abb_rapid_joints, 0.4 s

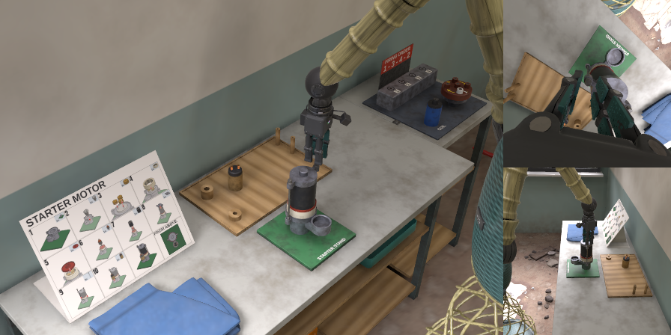R joints 158 -3 -9 125 11 -34 7, 588 -276 259, 0 0 -100, 40 92 0, 26. Torso joints 614. Camera 689 1177 1358, 4 -78 -62, -100 -5 0
MoveAbsJ [157.8,-3.1,-8.8,125.0,11.1,-33.7,7.0], vmax, fine, tool0;
g_MoveTo 26.0;
Set_torso [614.0];

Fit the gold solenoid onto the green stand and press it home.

MoveAbsJ [156.4,-2.1,-8.7,120.2,3.8,-37.3,-0.8], vmax, fine, tool0;
g_MoveTo 33.8;
